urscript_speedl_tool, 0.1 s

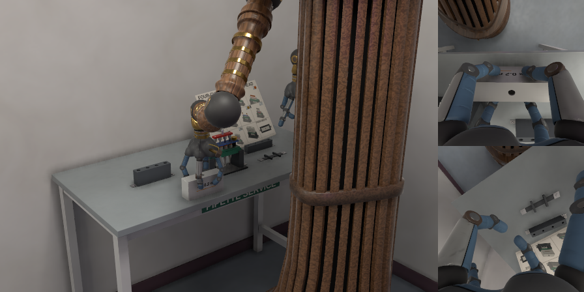R 349 740 2308, 0 100 0, -80 0 60, 26, tips 0 -23 163, 146 0 157, 0 23 163, -146 0 158. L -70 850 1891, 1 100 0, -16 0 -99, 71, tips 0 45 179, 45 0 179, -1 -46 179, -47 0 179. Base. Camera 909, 0 35 94, 100 1 0

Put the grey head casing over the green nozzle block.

speedl(in_tool([0.000, 0.000, 0.000, 0.00, 0.00, 0.00]), a=5) # right
rq_move(221) # right
set_thumb([0.000, 0.000, 0.000]) # right
set_index([0.000, 0.000, 0.000]) # right
set_middle([0.000, 0.000, 0.000]) # right
set_ring([0.000, 0.000, 0.000]) # right
speedl(in_tool([0.000, 0.000, 0.000, 0.00, 0.00, 0.00]), a=5) # left
rq_move(187) # left
set_thumb([0.000, -0.080, -0.028]) # left
set_index([-0.118, -0.004, -0.043]) # left
set_middle([0.003, 0.111, -0.043]) # left
set_ring([0.089, -0.002, -0.038]) # left
set_base([0.000, 0.000, 0.00])
